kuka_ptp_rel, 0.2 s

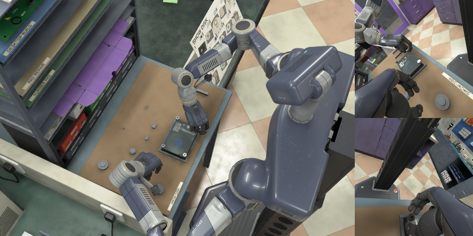R joints 36 72 -98 93 109 -83 -93, 338 -78 930, 1 0 -100, -84 54 0, 22, tips 15 28 124, 24 65 125, 6 65 125, -10 40 66, -22 39 59. L joints 64 84 -98 95 119 -71 -76, 404 202 984, 0 0 -100, 17 99 0, 24, tips 15 -27 124, 24 -66 125, 7 -66 125, -10 -40 66, -21 -39 60. Torso joints 638. Base. Camera 129 654 2359, 18 -45 -88, -91 -42 3

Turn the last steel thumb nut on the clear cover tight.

R: PTP_REL {A1 -8.90, A2 2.37, A3 -0.46, A4 -4.81, A5 0.66, A6 -9.39, A7 -15.79}
R: GRIP(20.4)
R: SET_thumb({thumb_x 0.0, thumb_y 1.9, thumb_z 0.0})
R: SET_index({index_x 0.0, index_y -1.6, index_z -0.1})
R: SET_middle({middle_x 0.5, middle_y -2.0, middle_z 0.1})
L: PTP_REL {A1 0.03, A2 0.14, A3 0.13, A4 0.13, A5 0.09, A6 -0.06, A7 0.13}
SET_torso({t1 -1.2})
